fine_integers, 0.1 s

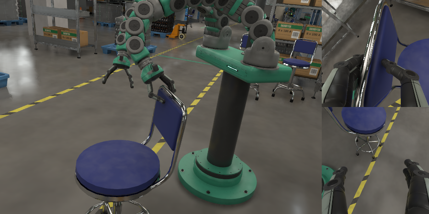R 695 -69 686, 25 53 -81, 96 -27 11, 126, tips 0 -75 146, 12 74 147, -12 74 147. L 579 337 757, -44 54 -71, 88 14 -44, 22, tips 0 21 145, 12 -20 146, -12 -15 147. Camera 956 1223 1122, -34 -85 -39, -94 34 9
69457,-6881,68558,-21624,-16960,-7974,12610,0,-7488,14559,1151,7362,14675,-1152,7362,14674,57866,33701,75688,-16704,-16747,-979,2196,0,2143,14461,1152,-1993,14618,-1151,-1534,14725

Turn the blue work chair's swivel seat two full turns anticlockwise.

69460,-6885,68550,-21617,-16958,-7972,12610,0,-7487,14559,1152,7360,14675,-1151,7360,14675,58374,31833,75635,-15853,-17490,-491,2335,0,2229,14461,1151,-2114,14627,-1151,-1660,14738
